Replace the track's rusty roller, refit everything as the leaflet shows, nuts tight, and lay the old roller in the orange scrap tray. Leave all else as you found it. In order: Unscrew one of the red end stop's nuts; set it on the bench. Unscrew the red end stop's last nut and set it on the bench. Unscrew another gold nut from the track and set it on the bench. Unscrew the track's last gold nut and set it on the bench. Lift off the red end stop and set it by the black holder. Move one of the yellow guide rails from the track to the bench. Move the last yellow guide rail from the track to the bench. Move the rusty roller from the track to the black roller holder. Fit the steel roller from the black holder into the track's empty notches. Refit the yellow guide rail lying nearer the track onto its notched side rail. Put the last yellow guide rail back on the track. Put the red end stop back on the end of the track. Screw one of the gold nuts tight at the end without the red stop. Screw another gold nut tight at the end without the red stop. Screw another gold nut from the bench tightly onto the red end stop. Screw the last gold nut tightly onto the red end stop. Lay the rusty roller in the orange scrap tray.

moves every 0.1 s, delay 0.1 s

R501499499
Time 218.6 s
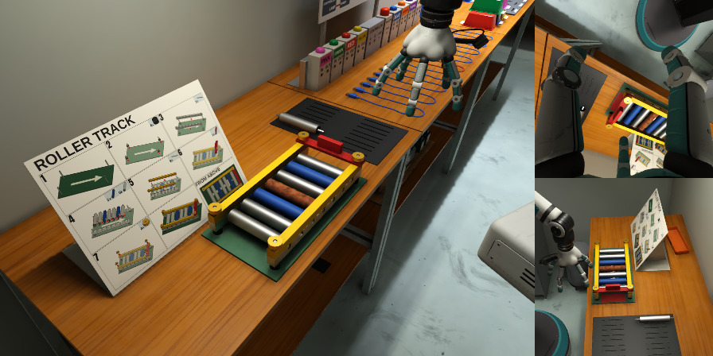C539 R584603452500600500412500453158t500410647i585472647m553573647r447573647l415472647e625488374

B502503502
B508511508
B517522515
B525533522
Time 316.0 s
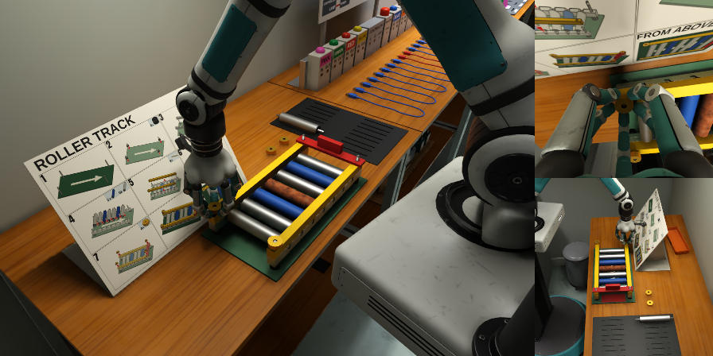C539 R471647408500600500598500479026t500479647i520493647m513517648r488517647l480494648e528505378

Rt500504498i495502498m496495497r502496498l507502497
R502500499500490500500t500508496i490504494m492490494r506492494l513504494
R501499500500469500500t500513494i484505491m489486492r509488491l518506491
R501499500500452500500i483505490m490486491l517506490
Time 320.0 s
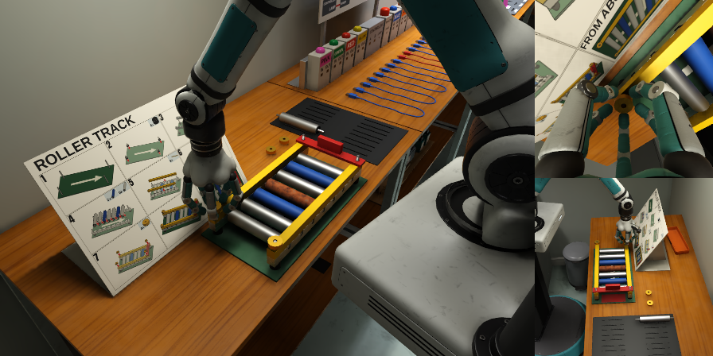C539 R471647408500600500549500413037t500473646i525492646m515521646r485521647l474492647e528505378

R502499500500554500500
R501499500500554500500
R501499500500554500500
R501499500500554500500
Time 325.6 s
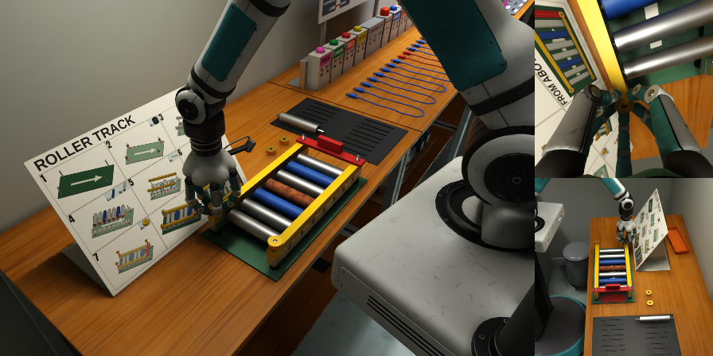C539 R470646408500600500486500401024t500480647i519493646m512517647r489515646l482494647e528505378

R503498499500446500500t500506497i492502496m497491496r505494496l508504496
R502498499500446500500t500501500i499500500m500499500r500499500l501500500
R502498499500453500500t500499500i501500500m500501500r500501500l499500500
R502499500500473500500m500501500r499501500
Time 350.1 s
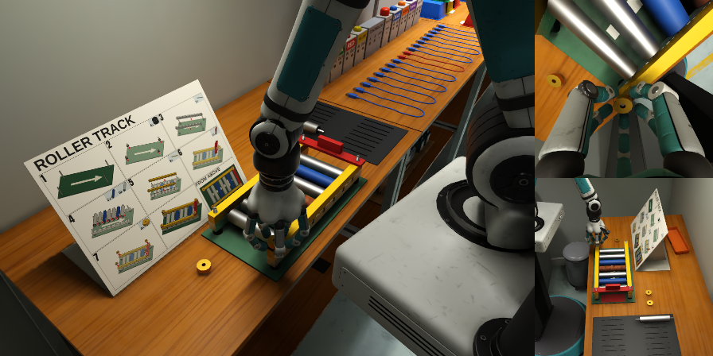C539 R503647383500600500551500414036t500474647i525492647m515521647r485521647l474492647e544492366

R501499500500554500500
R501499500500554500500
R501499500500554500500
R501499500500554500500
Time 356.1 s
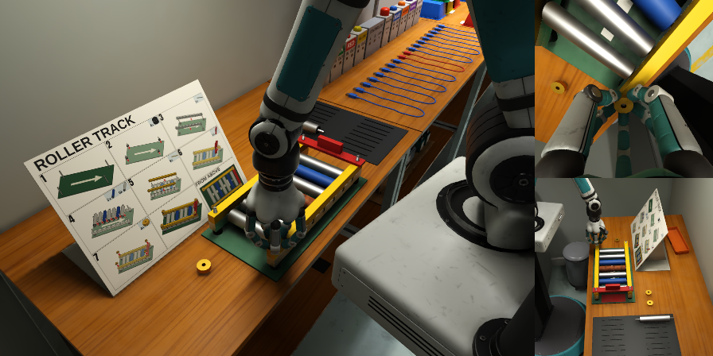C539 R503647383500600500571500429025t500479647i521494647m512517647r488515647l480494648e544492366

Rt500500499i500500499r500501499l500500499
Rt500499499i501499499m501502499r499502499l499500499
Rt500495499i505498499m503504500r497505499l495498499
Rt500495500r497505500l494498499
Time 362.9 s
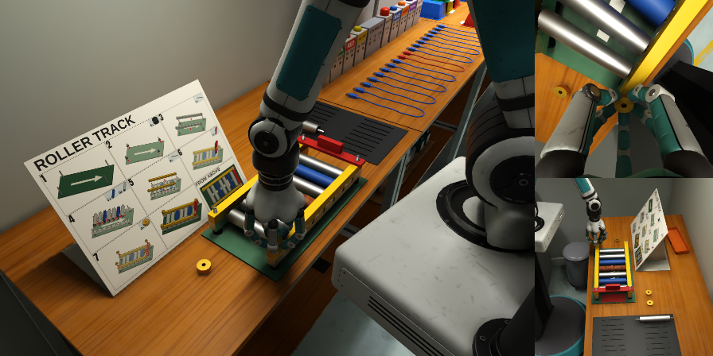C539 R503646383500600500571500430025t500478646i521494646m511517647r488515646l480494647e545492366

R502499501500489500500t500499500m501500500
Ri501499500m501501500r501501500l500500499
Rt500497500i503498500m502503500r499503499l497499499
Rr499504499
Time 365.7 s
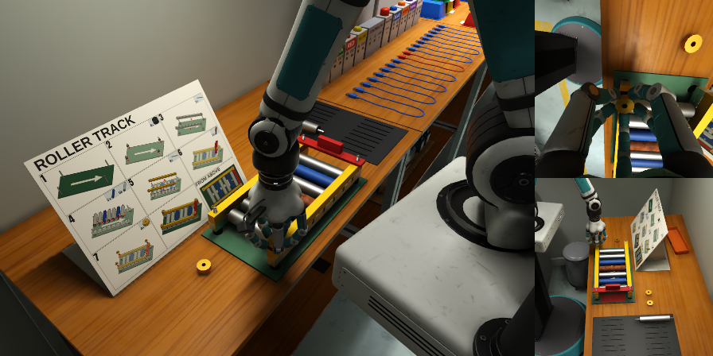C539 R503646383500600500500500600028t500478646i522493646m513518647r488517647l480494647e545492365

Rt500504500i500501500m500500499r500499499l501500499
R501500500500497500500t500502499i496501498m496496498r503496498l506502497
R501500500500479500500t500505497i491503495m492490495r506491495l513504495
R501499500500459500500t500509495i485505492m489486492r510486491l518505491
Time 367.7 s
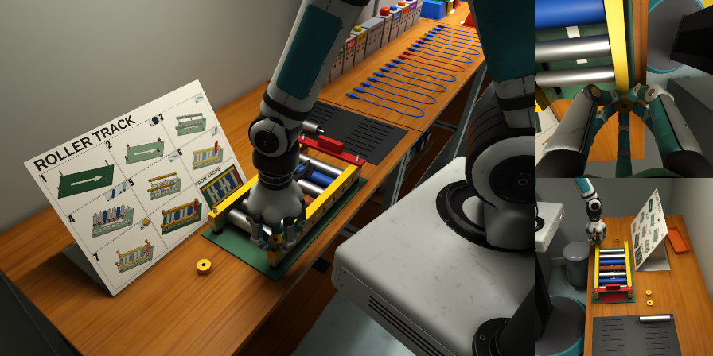C539 R503646383500600500518500402023t500481646i520492646m513515647r489515646l481495647e545492365

R503499499500446499500i486504492m489489492l518505490
R503498500500448500500
R503494500500466500500
R503490500500487500500
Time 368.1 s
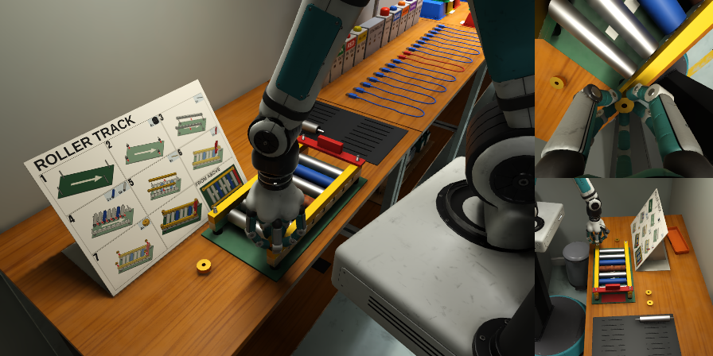C539 R503646383500600500574500433023t500481646i520493646m513515647r489515646l482495647e546492365

R502488500
R502488500500500500500
R501491500
Rt500510495i485504492r510488492l517504490
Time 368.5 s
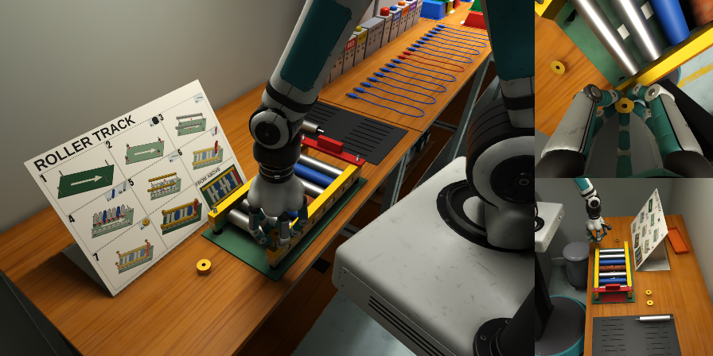C539 R503641383500600500578500437023t500481646i520493646m513516647r490515646l482495647e550490363

hold
hold
hold
R500494500500507500500
R498489499500515500500
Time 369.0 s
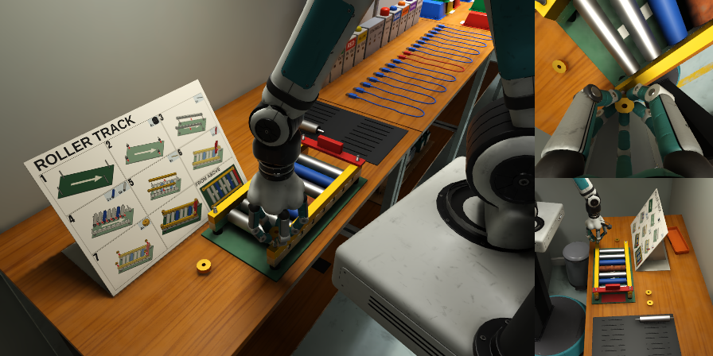C539 R503641383500600500577500436023t500481646i520493646m513516647r490515646l482494647e551490363

R491489496500529500500
R485492493500541500500
R480497491500546500500
R477502491500546500500
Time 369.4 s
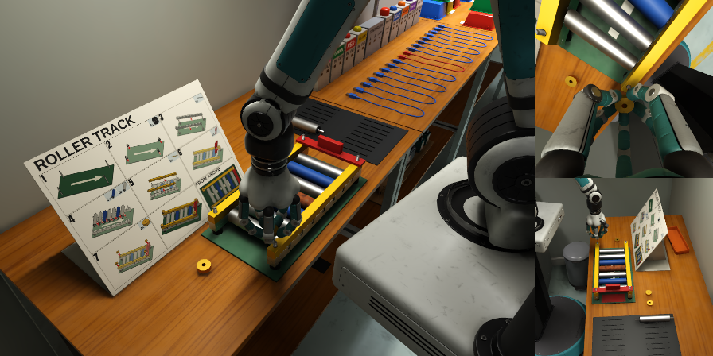C539 R497637380500600500531500405023t500481646i520493646m513516647r490515646l482494647e550489361

R476506490499546500500
R475506490499547500500m488489492r509489492l517504491
R475506489500548500500
R476513490500548500500
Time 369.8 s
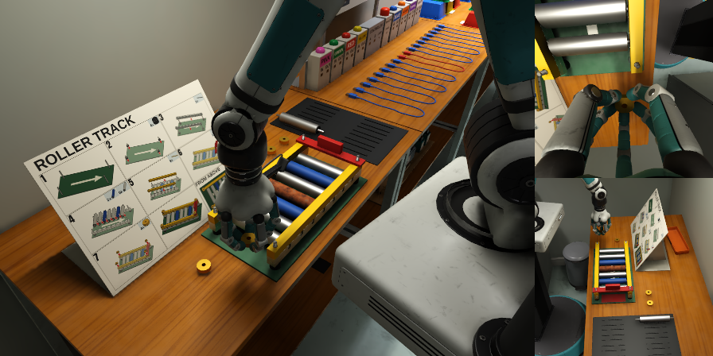C539 R487640376501600500472500404023t500481646i520493646m513516647r489515646l482494647e541493361

R478521490500548501500
R484530493500539501500
R493537497500526501500
R500537499500515500500
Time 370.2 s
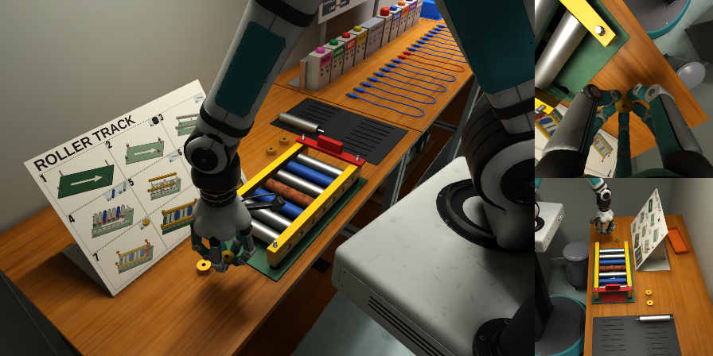C539 R479650372501600500421500438023t500481646i520493646m513516647r489515646l482494647e528501362

R502531500500509500500
R502522500500505501500
R502514500t500509495i486503493m489490493r509490493l515504492
R502507500t500504498i494502497m495495497r504495497l507502497
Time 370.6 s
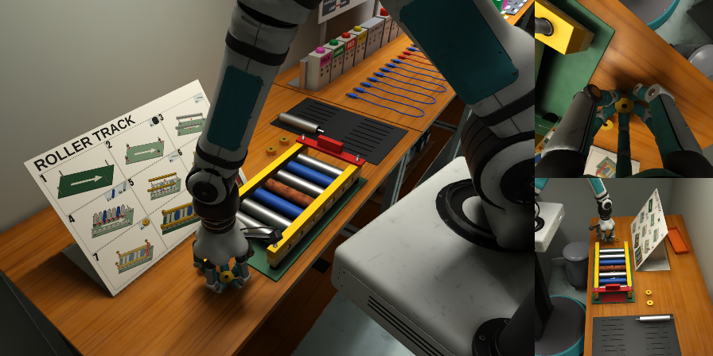C539 R479664372500600500414500449023t500481646i520493646m513516647r489515646l482494647e520508364

Rt500499500i500500501m500500501r500501500l500500501
Ri501500500m500501500l499500500
Rt500499500m500501500r500501500
Ri501500499m500501499l499500499
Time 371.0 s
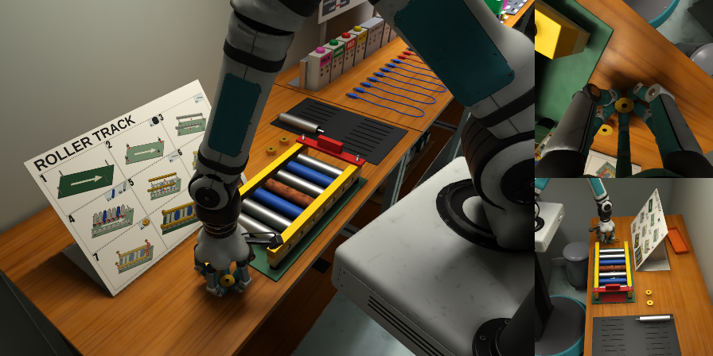C539 R479664372500600500414500448027t500479646i522493647m514518647r488517647l480494648e519508364

Rt500498499i502499499m501501499r499501499l499499499
Rt500495499i505498499m503505499r496505499l494498499
Rt500493500i507498500m504507499r495507499l492497499
Ri505499501m503505500r496506501l493498500
Rt500497501i502500501l496499500
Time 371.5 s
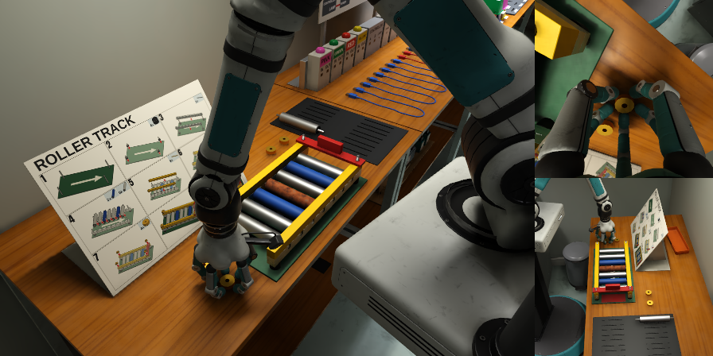C539 R479664372500600500414500448040t500472646i528491646m517523646r484522646l474491646e519508364

Rr499501501
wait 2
R501493500
R501486500
R501473500
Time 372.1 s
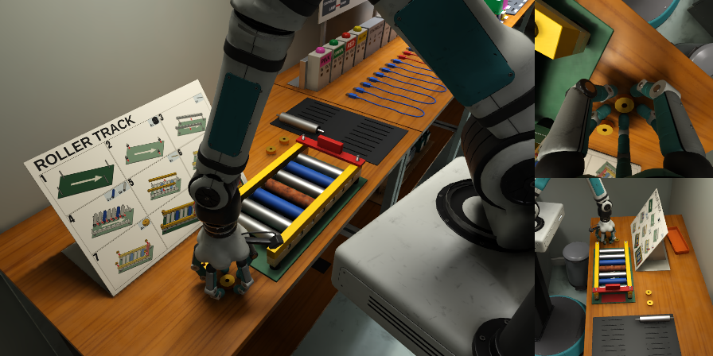C539 R479663372500600500414500448042t500471647i528491647m517523646r483523647l472491646e521507364

R501462500
R502453501
R504450503
R509457512
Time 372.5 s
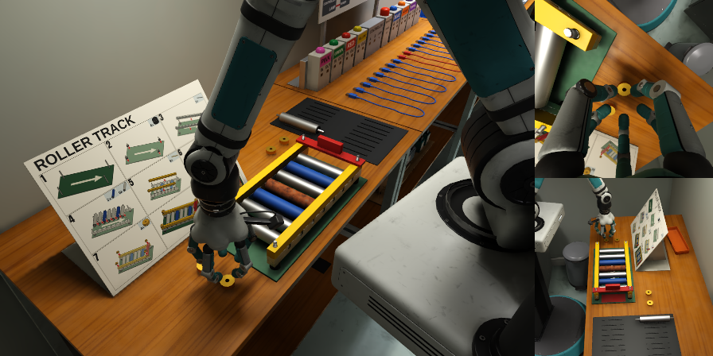C539 R479646373500600500414500448042t500471647i528491647m517523646r483523647l472491646e535496361

R514468520
R514482519
R510491513
R506496506
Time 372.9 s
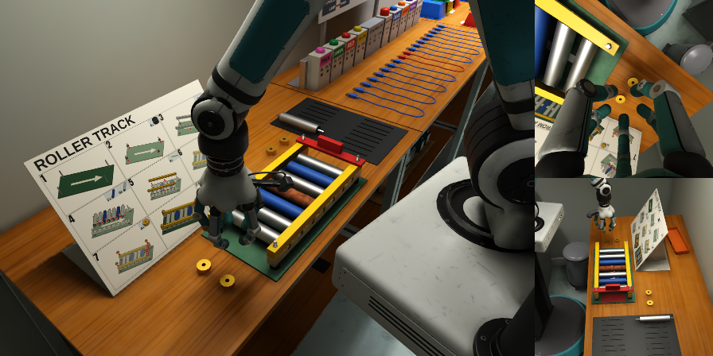C539 R484634380500600500414500448042t500471647i528491647m517523646r483523647l472491646e545492362

R503498502
hold
hold
Rt500497501i504498502m501503501r498503501l496498502
Rt500482505i519494504m510514505r490514504l483494505
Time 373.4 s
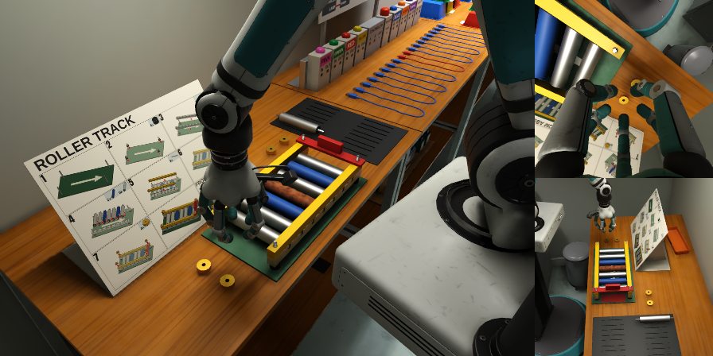C539 R484634381500600500414500448043t500471647i528491647m518524647r483524647l472491647e545491362

Rt500462505i557481500m523532505r477532504l443481500
Rt500450500i575476485m530541500r470542500l425476485
Rt500457496i563479479m527537496r473537496l436479479
Rt500473494i536488481m517523494
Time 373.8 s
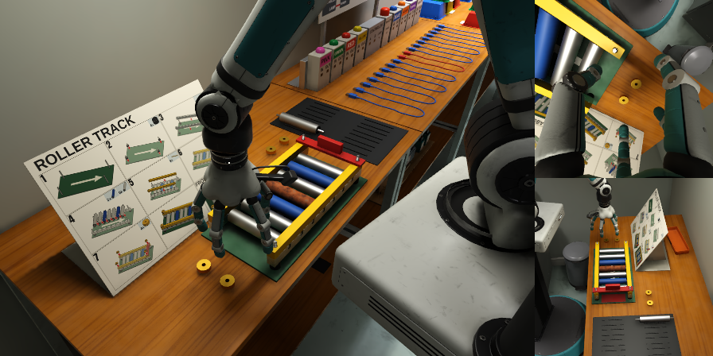C539 R484634381500600500414500448139t500422650i596469641m545562650r455563650l404469641e545491362

Rt500487496i516495488l484495488
Rl493498494
Rt500499500
hold
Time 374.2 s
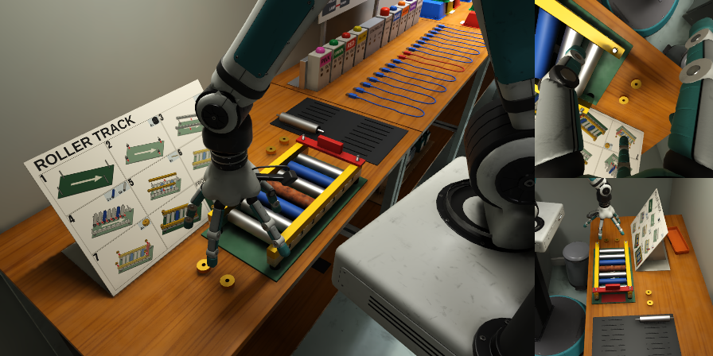C539 R484634381500600500414500448158t500409646i612464630m553573647r447572647l388464630e545491362

R503499503t500508500m498497500r502498499
R506499507500499500500t500511500m496494500r504495499
R510500512t500512500m494492500r505492500
R513500518500498500500t500510500m494492500r506492500
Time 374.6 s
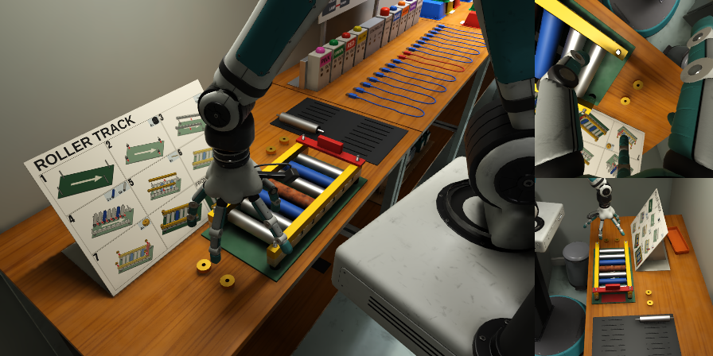C539 R486634383500600500415500448148t500420647i612464629m549567647r451567647l387463629e546491363

R516500522500497500500t500507500m494492500r506491500
R517500523500497500500t500505500m494491500r507491500
R517500523501497500500t500504500m493491500r507491500
R517499523501497500500t500505500m493491500r507491500
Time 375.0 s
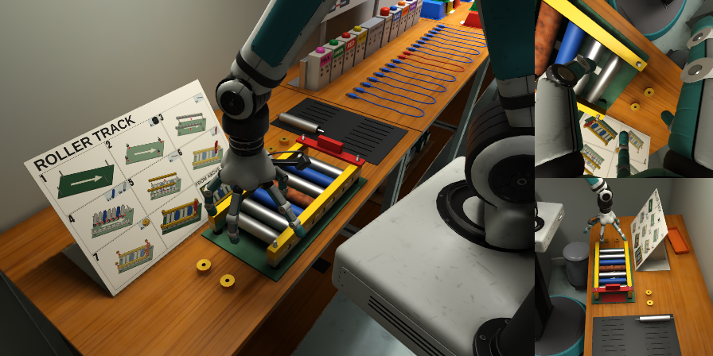C539 R492634393500600500417500444126t500428647i612464629m541557647r459557647l387463629e548491366

R517499522500497500500t500506500m493491500r507491500
R517500522500497500500t500507500m493491500r507490500
R517500523501497500500t500508500m493491500r507490500
R517500523501497500500t500508500m493490500r507490500
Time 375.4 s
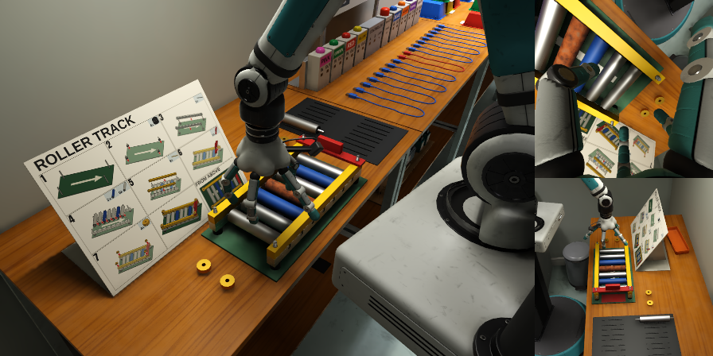C539 R499635403500600500420500440103t500436647i612464629m533546647r467546647l387463629e551491370

R517500523500498500500t500508500m493490500r507490500
R517500523500498500500t500508500m493490500r507490500
R517500523501497500500t500509500m493490500r507490500
R517500522501497500500t500510500m493490500r507490500
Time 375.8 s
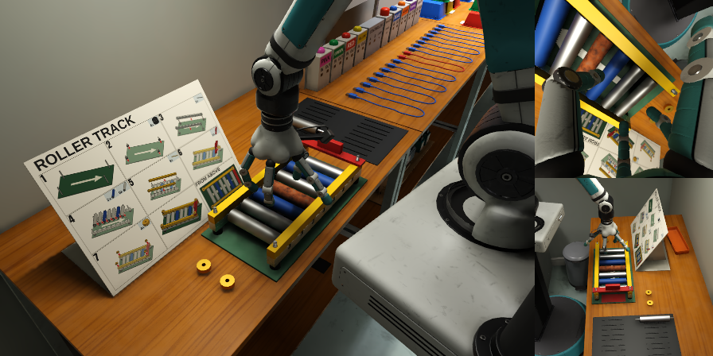C539 R506635413500600500422500437077t500446647i612464629m525535647r475534647l387463629e553491373

R517500522500497500500t500510500m493490500r507490500
R517500522500497500500t500511500m493490500r507490500
R517500523500497499500t500511500m493490500r507491500
R517500523501497499500t500511500m496495500r504495500
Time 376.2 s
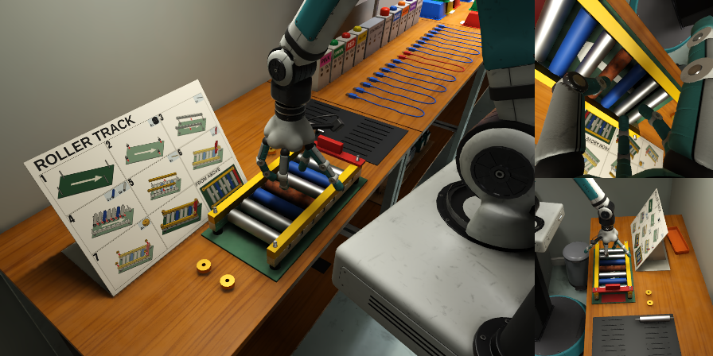C539 R512635423500600499425499433050t500459647i612464629m517524647r483523647l387463629e555492378

R517500523501497500500t500511500m497496500r503496500
R518500522t500511500
R518499522500498500500t500504499m499498499r501498499
R517499522500497500500t500504498i499500501m497496498r503496498l502501502
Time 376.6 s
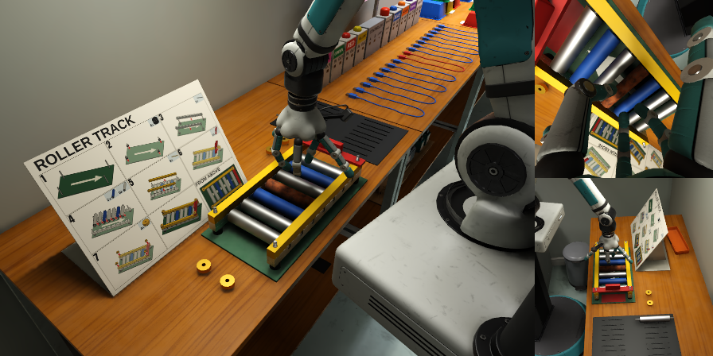C539 R519635433500600500428500431036t500472647i612464629m515520647r486519647l387463629e557493382

R516500522500497500500t500502500i501500500m500499500r500500499l499500500
R516500522501497500500t500504500r499501500
R517500523501497500500t500503501r499502501
R518500522500497500500t500501499m499499499r501499500l501500501
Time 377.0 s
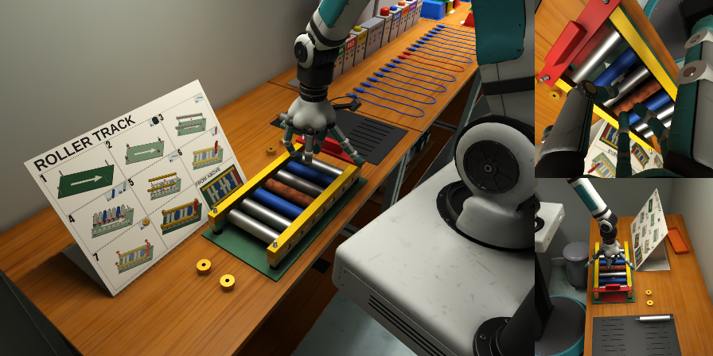C539 R526636442500600500431500427033t500475646i612464630m514519647r486519646l387463629e558494387

R517500522500497500500t500505497i498500501m496495497r503495498l504501504
R517500522501497499500t500501500i502499498m500501500r499500500l501500500
R517500522501497499500r499502501
R516500523500497500500r498503501
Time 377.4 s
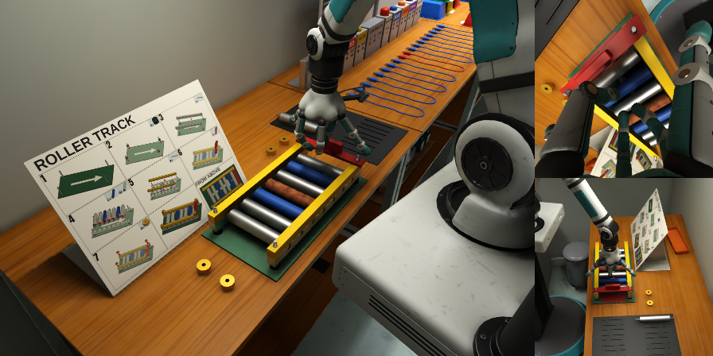C539 R533636452500600500435500424030t500477646i611464631m513518646r487518646l390464632e560496392

R516500522500497500500i502499498l496499496
R516500522501497500500l496499496
R514499519501498500500
R512500514500499500500
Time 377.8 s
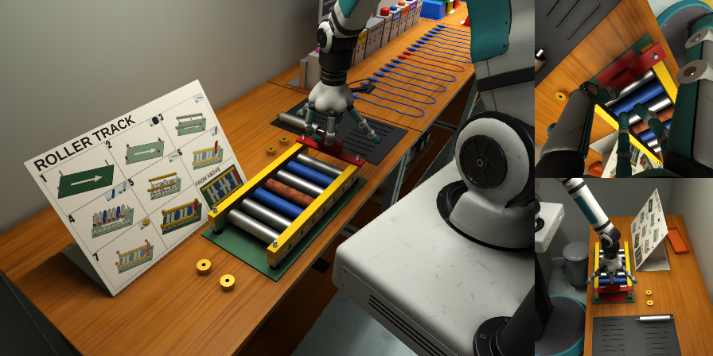C539 R539636462500600500438500422032t500476646i613463629m514519647r486519646l391465632e562499397

R507500509500499500500
hold
R501499500
hold
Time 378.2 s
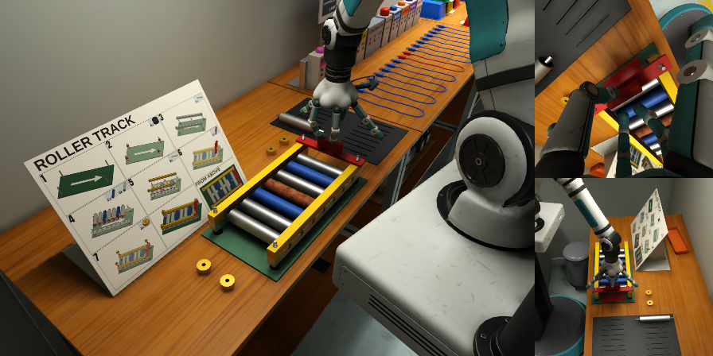C539 R541636464500600500439500421032t500476646i613463629m514519647r486519646l391465633e563499398

hold
hold
hold
R500499499
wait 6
R500504498
R500509498
R500513498500499500500
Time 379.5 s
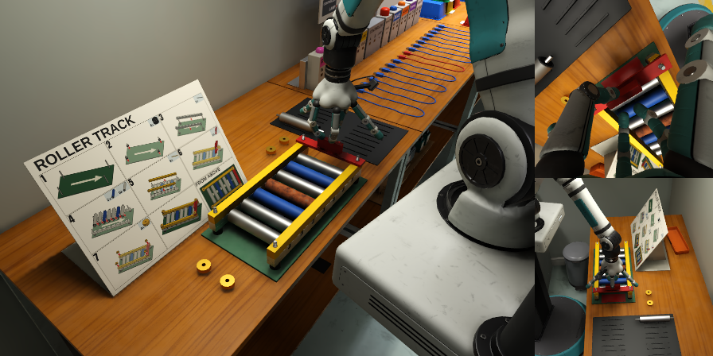C539 R540638464500600500439500421032t500476646i613463629m514519647r486519646l391465633e562500399

R500513499
R500511499
R501508499
R501504499
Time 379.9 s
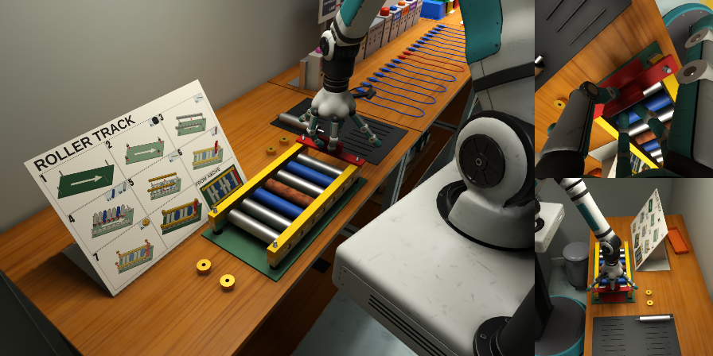C539 R540643464500600500439500421032t500476646i613463629m514519647r486519646l391465633e561502402

hold
hold
Rt500501500m499499500r501499500
Rt500504500m497496500r503496500
Rt500504500
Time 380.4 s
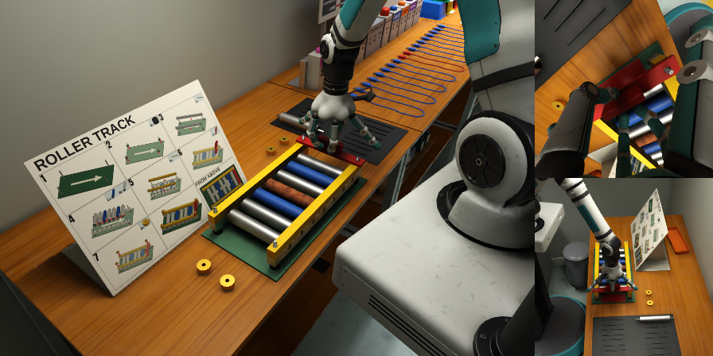C539 R540644463500600500439500421030t500477646i613463629m513519647r487519646l391465633e561503402

Rt500504500m497496500r503496500
Rt500504500m497496500r503496500
Rt500504500m497496500r503496500
Rt500504500m497495500r503496500
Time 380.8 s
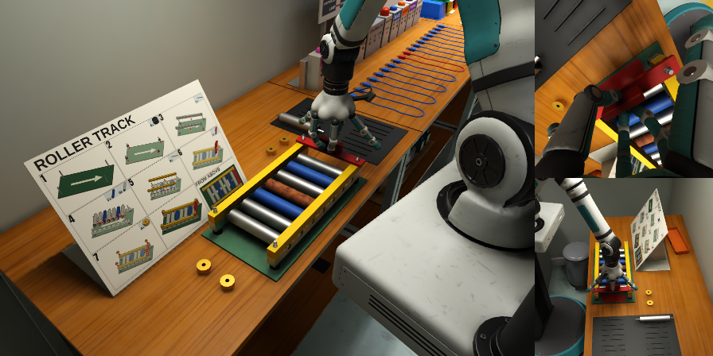C539 R540644463500600500439500421019t500482647i613463629m510514647r490514647l391465633e561503402

Rt500499500m497495500r503496500
Rt500499500m497495500r503496500
Rm496495500r503496500
Rm499499499r503495500
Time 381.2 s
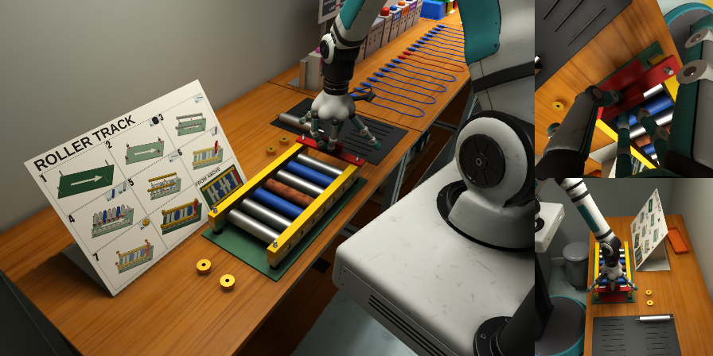C539 R540644463500600500439500421013t500481647i613463629m507510648r493510647l391465633e561503402

hold
Rt500509496i499501501m494492495r505494495l498499498
Rt500517491i496502504m490486491r509489490l501500500
Rt500522487i493502506m487482487r512484486l503501503
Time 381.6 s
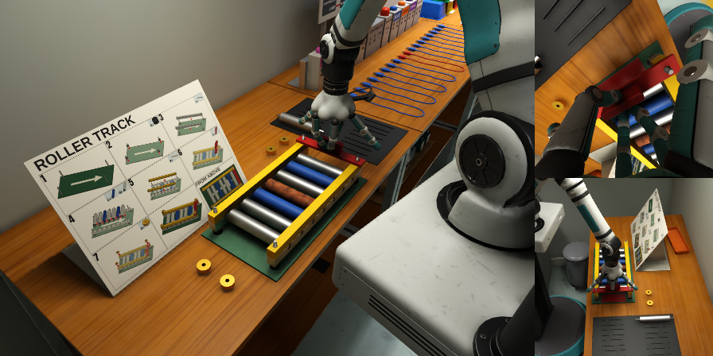C539 R540644463500600500439500421009t500483646i611464631m506508647r494508647l393465634e561503402

Rr511485487l505502504
R501495500t500521487i494502505l504501503
R501491500i494502505m488483487r511485488l504501503
R501487500i494502505l505502503
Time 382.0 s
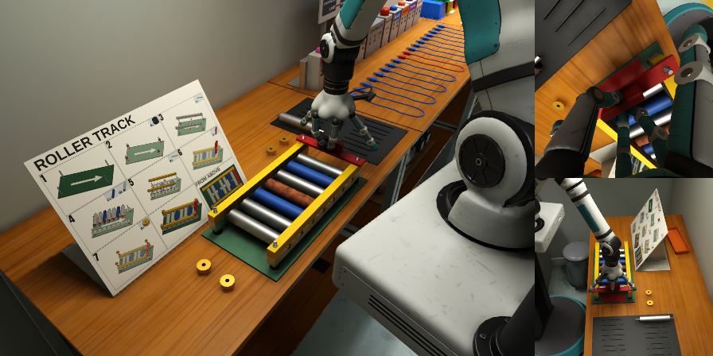C539 R540643464500600500439500421008t500484646i605466636m506508647r494508646l397467638e562502402

R501486500i494502504
R501486500
R501489500i499500501l505501503
R500493500i497501502l506502504
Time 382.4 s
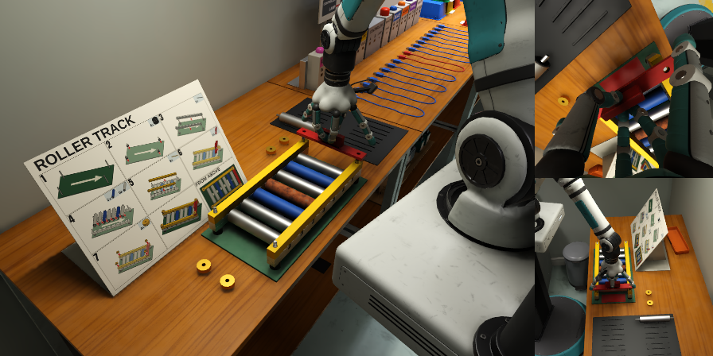C539 R540638464500600500439500421008t500484646i599468640m506508647r494508646l402468641e563500399

hold
Ri498501501l503501502
Ri499501501l501500500
R502497500
R503493501i498500501m488483486r511486489
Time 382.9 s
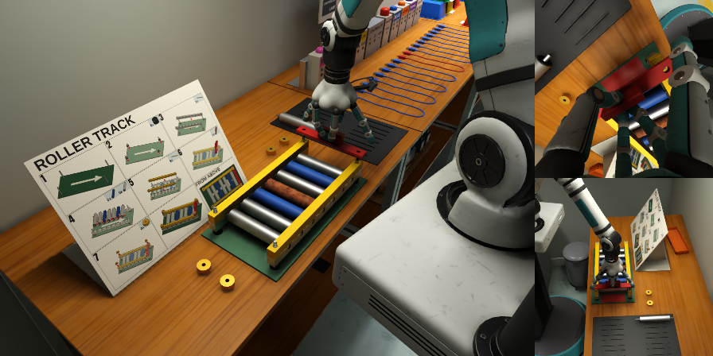C539 R540637464500600500439500421008t500484646i597469642m506508647r494508646l408470644e563500398

R505489503i501499499l502501500
R514489512
R524492522i500500499m488482486l503501501
R531503527
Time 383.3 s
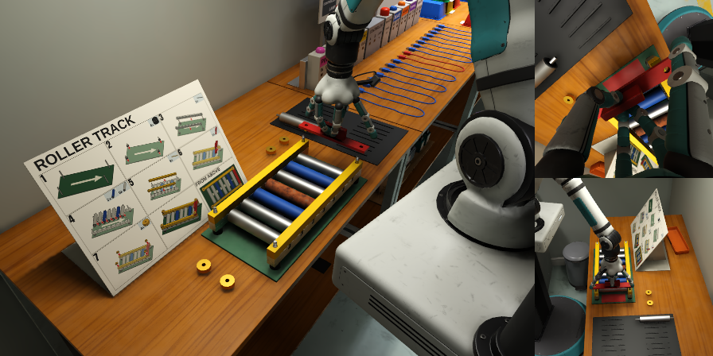C539 R546633469500600500439500421008t500484646i597468641m506508647r494508647l410471644e565499399

R530514526500499500500i497501501
R520529516i495502503
R508539506i494502503
R501542500
